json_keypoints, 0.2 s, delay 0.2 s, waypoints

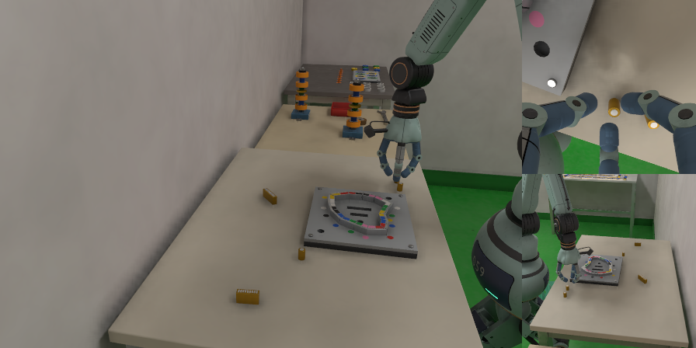R 176 -237 54, 1 2 -100, -36 -93 -2, 25, tips 0 -20 147, 18 10 146, -17 10 146. Base. Camera 574 731 484, -5 -91 -40, -100 5 0
{"arm": {"points": [174.9, -239.4, 173.9, 184.0, -216.3, 54.4, 167.9, -258.1, 53.5], "thumb": [0.0, -20.4, 146.6], "index": [18.0, 10.4, 146.2], "middle": [-17.2, 10.1, 146.3]}, "base": [0.0, 0.0, 0.000]}

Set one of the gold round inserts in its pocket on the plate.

{"arm": {"points": [160.6, -245.1, 169.7, 169.0, -223.7, 49.8, 152.1, -265.5, 49.6], "thumb": [0.0, -20.3, 146.0], "index": [18.2, 10.5, 146.4], "middle": [-17.5, 10.2, 146.4]}, "base": [-0.6, -0.1, 0.000]}
